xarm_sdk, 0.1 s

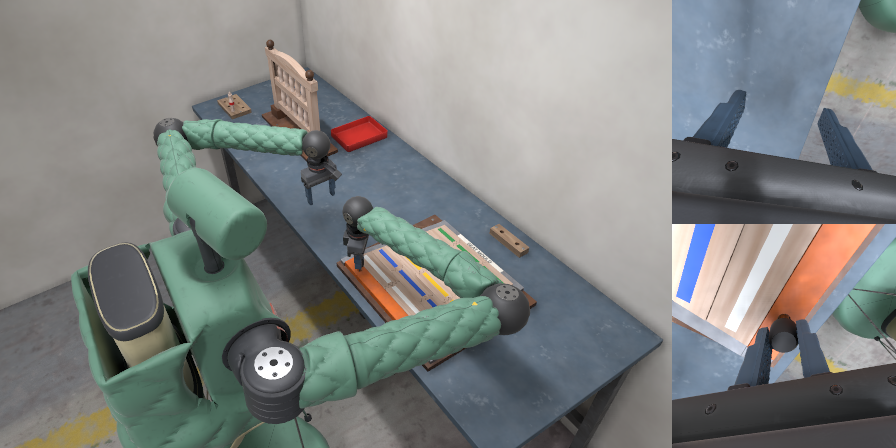R 511 180 819, -1 0 -100, -67 -74 0, 26. L 521 446 892, 0 0 -100, -100 -5 0, 75. Camera -50 -843 2068, 32 66 -68, 88 -48 -6
right.set_servo_cartesian([511.1, 180.5, 819.3, 179.8, 0.4, -42.0])
right.set_gripper_position(201)
left.set_servo_cartesian([520.7, 445.9, 891.5, 179.9, 0.0, -87.3])
left.set_gripper_position(576)

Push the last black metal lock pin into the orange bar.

right.set_servo_cartesian([511.6, 180.4, 802.9, 179.8, 0.4, -42.0])
right.set_gripper_position(108)
left.set_servo_cartesian([520.6, 445.9, 891.6, 180.0, 0.1, -87.3])
